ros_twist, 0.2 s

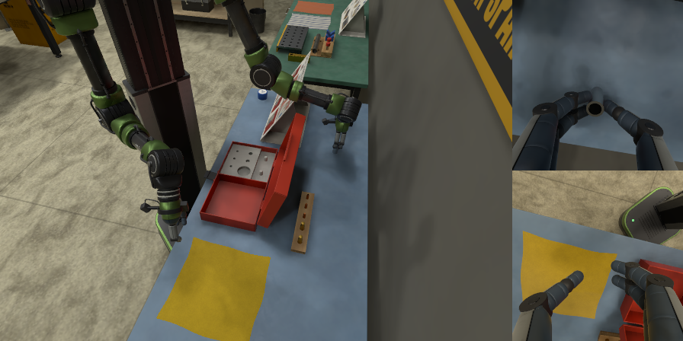R 498 -220 152, 0 0 -100, -86 52 0, 39, tips 0 -29 145, 12 27 146, -12 27 146. L 434 556 52, 2 -2 -100, -71 71 -3, 15, tips 0 15 145, 12 -16 147, -12 -16 146. Base. Camera 1029 -306 947, -55 39 -74, 58 82 0

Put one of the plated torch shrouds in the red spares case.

right_twist: {linear: {x: 0.000, y: 0.000, z: 0.000}, angular: {x: 0.00, y: 0.00, z: 0.00}}
right_gripper: {position: 0.039}
right_thumb: {thumb_x: 0.000, thumb_y: 0.000, thumb_z: 0.000}
right_index: {index_x: 0.000, index_y: 0.000, index_z: 0.000}
right_middle: {middle_x: 0.000, middle_y: 0.000, middle_z: 0.000}
left_twist: {linear: {x: 0.001, y: -0.002, z: 0.002}, angular: {x: 0.00, y: 0.00, z: 0.00}}
left_gripper: {position: 0.000}
left_thumb: {thumb_x: 0.000, thumb_y: -0.016, thumb_z: -0.008}
left_index: {index_x: 0.000, index_y: 0.016, index_z: -0.006}
left_middle: {middle_x: 0.000, middle_y: 0.011, middle_z: -0.005}
cmd_vel: {linear: {x: 0.000, y: 0.000}, angular: {z: 0.00}}
